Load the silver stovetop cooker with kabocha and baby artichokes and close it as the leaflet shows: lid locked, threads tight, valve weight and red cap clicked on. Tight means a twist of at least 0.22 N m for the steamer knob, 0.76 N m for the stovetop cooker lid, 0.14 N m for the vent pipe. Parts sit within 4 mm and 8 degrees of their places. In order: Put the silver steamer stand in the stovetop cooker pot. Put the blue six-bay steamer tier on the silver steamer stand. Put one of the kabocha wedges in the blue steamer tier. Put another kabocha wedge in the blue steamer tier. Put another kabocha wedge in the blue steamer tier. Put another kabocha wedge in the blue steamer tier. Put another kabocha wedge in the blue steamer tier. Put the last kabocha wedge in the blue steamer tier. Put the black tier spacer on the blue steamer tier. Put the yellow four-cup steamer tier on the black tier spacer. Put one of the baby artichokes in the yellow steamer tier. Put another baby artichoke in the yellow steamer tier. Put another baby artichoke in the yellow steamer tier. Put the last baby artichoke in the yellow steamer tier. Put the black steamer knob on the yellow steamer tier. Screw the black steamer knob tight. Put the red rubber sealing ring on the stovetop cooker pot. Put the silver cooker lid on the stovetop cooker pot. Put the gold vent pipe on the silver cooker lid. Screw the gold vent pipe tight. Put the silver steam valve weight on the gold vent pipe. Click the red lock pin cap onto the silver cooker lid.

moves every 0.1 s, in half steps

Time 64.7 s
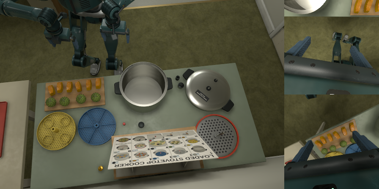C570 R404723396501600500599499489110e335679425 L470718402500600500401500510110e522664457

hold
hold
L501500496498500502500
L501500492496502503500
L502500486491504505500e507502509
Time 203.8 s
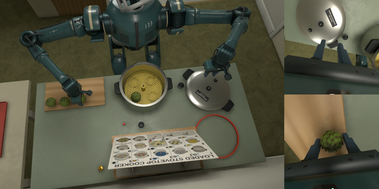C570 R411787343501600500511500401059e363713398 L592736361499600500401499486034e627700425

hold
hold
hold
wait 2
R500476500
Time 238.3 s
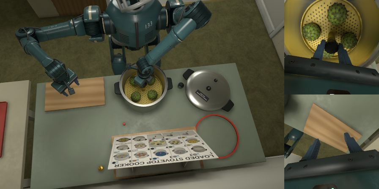C570 R414736341500600500437500422068e365702394 L505755355499600499561502579034e556652385

L500512500
L500512500
L500510500
L500510500
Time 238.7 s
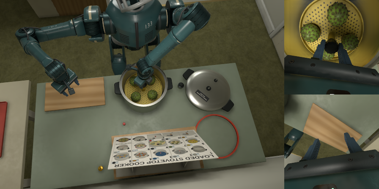C570 R414736341500600500437500422068e365702394 L505757355499600499561502579034e555653384

L500508500
hold
hold
L500500500500548502500
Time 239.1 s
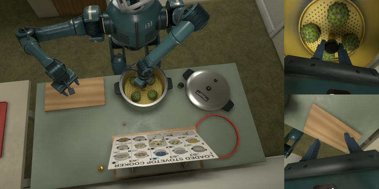C570 R414736341500600500437500422068e365702394 L505758355499600499561501579034e554653384

L500500500500596502500
L500500500500618500500
L498500498500620500500
L498500498500620502500
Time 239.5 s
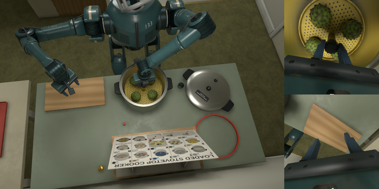C570 R414736341500600500437500422068e365702394 L505758355499600500599501513034e563660378

L498500498500620502500
L498500498500618502500e527534479
L496500497500620502500
L496500497498620502500
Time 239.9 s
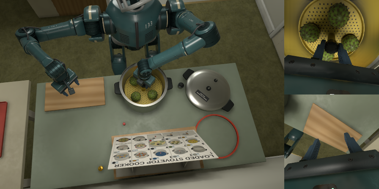C570 R414736341500600500437500422068e365702394 L505758355499600500574501432034e569668373

L496500497500620502500
L496500499500620502500e518532486
L496500499498620502500
L498500500500620502500
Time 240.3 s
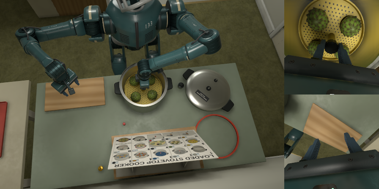C570 R414736341500600500437500422068e365702394 L505759355499600500496500400034e574675370

L498500500500622502500
L498500502498620502500e511524493
L498500502500620502500
L498500502500620502500
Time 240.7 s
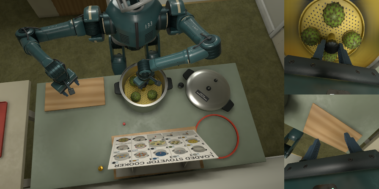C570 R414736341500600500437500422068e365702394 L505759355499600500420499440034e576681368

L498500502500620502500e511524493
L498500502500620502500
L500500502500620502500
L500500502500620502500e511522495
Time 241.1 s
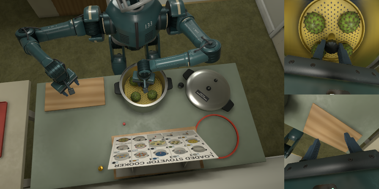C570 R414736341500600500437500422068e365702394 L505759355499600500403499523034e578687366

L500500502500620502500
L500500502500620502500
L500500502500612502500e508520497
L502500502500572502500
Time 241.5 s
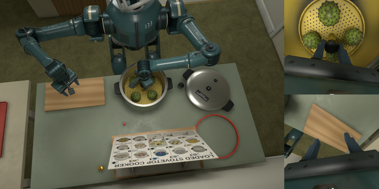C570 R414736341500600500437500422068e365702394 L505759355499600500454500589034e579691365

L502500502500528502500
hold
hold
L502500500502498500510
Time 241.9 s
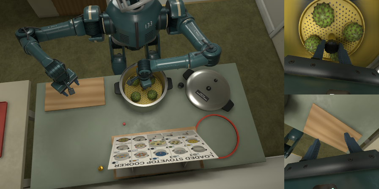C570 R414736341500600500437500422068e365702394 L505759355498600500465500594034e579692365

L500500500502498500509
hold
hold
L500500500500492500500
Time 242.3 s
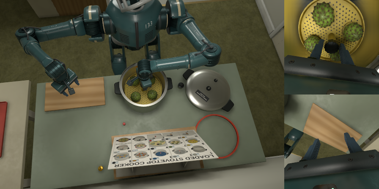C570 R414736341500600500437500422068e365702394 L505759355498600501465499594043e579692365

L500500500500452500500
L500498500500408500500e495478505
L500498502502386500500
L500500502502382500500
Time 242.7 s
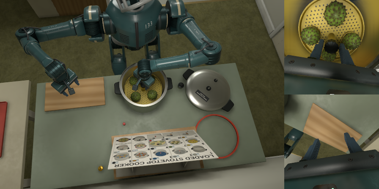C570 R414736341500600500437500422068e365702394 L505758355498600500421498561043e579688366

L500502500502382498500e493476505
L500500500500382498500
L500498500500380498500
L502500500500380500500
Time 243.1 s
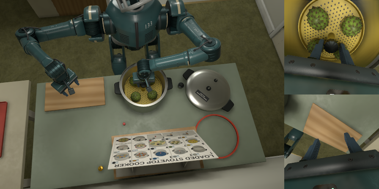C570 R414736341500600500437500422068e365702394 L505759355499600500402499479043e577684367

R500500500 L502500500500380500500e493474509
L500500500500382500500
L500500500500382500500
L500500500500380500500e487470510
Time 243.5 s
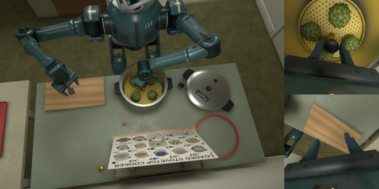C570 R414736341500600500437500422068e365702394 L505759355499600500453500412043e575679369

L500500500500380500500
L500500500500380500500e484466512
L500500500502382500500
L500498500502382500500
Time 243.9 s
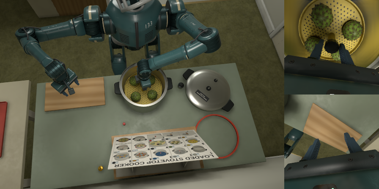C570 R414736341500600500437500422068e365702394 L505759355498600501538501407043e572672371

L500498500500380500500e475464519
L500500500500380498500
L500500500500382498500
L500500500500382500500
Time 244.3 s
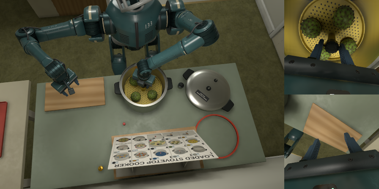C570 R413736341500600500437500422068e365702394 L505758355499600500595501469043e567665375

L500500500500382500500e465460523
L500500500500382498500
L500498500500380498500
L500500500500382500500
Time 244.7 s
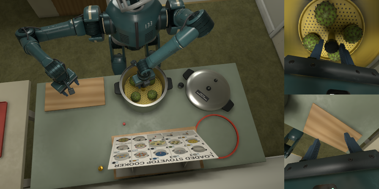C570 R414736341500600500437500422068e365702394 L505758355499600500585501553043e559657380

L500500500500382500500
L500500500500380500500
L500498500500380498500
L502498500502390498500
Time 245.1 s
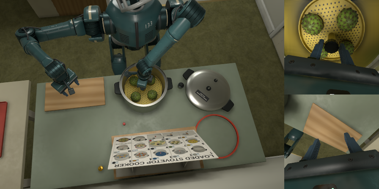C570 R414736341500600500437500422068e365702394 L504758355499600500514501599043e548650387

L500500498500430500500
L500500500500474500480
hold
L500500500
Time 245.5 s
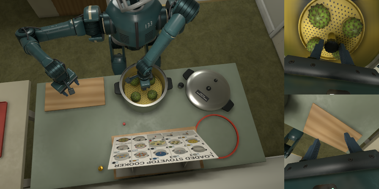C570 R414736341500600500437500422068e365702394 L505758355499600500483500598043e544649389

hold
hold
hold
hold
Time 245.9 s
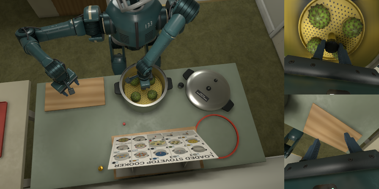C570 R414736341500600500437500422068e365702394 L504758355499600500483500599033e544649389

hold
L500500500500548502500
L500500500500596502500
L500500500500618502500
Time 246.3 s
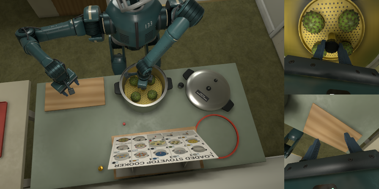C570 R414736341500600500437500422068e365702394 L505758355499600500527500596033e549651387

L500500500500618502500
L500500500498618502500
L500500500498618502500
L500500500500618502500
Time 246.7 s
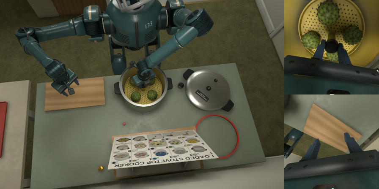C570 R414736341500600500437500422068e365702394 L505758355499600500591501541033e559657380

L500500500500618502500
L500500500498618502500
L500500500500618502500
L500500500500618502500e531534482
